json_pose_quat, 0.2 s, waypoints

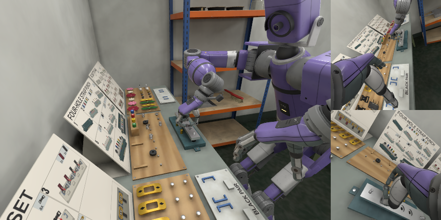R 474 -54 68, 0 -1 -100, 100 -5 0, 8, tips 18 30 107, 18 63 108, 6 44 67, -10 42 59. L 411 315 186, 0 -1 -100, -59 81 -1, 96, tips 15 12 123, 21 -106 124, 4 -106 125, -13 -107 122. Base. Camera 696 554 478, -18 -88 -45, -98 21 -3
{"right": {"position": [0.474, -0.054, 0.068], "rotation": [0.004, 0.724, 0.690, -0.002], "gripper": 0.008, "thumb": [0.018, 0.030, 0.107], "index": [0.018, 0.063, 0.108], "middle": [0.006, 0.044, 0.067], "ring": [-0.010, 0.042, 0.059]}, "left": {"position": [0.411, 0.315, 0.186], "rotation": [0.001, -0.310, 0.951, -0.003], "gripper": 0.096, "thumb": [0.015, 0.012, 0.123], "index": [0.021, -0.106, 0.124], "middle": [0.004, -0.106, 0.125], "ring": [-0.013, -0.107, 0.122]}, "base": [0.000, 0.000, 0.000]}

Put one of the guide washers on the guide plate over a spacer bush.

{"right": {"position": [0.459, -0.027, 0.065], "rotation": [0.002, 0.668, 0.744, 0.002], "gripper": 0.004, "thumb": [0.017, 0.032, 0.105], "index": [0.019, 0.059, 0.106], "middle": [0.006, 0.045, 0.067]}}
